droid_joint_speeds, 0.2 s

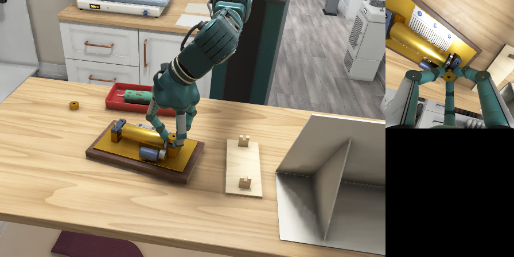R joints -12 43 56 -40 -98 -95, 606 36 83, 0 0 -100, -18 98 0, 22, tips 0 -20 151, 15 9 151, -17 10 151. Torso joints 732. Base. Camera 1190 301 576, -75 -29 -59, -40 92 6

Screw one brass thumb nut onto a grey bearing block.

[0.00, 0.00, 0.00, 0.00, 0.00, 0.00, 0.84, 0.000, -0.009, 0.001, 0.008, 0.007, 0.001, -0.008, 0.007, 0.001, 0.000, 0.000, 0.000, 0.00]
